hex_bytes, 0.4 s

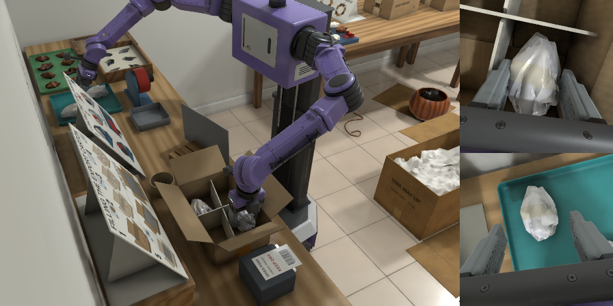R -634 907 1535, -48 85 -22, -42 0 91, 80. L 45 938 865, -7 99 12, 88 0 47, 61. Base. Camera 1013, 0 62 78, 100 0 0

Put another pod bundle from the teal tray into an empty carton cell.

80080080080080080025A7EF804885800800800622800800800
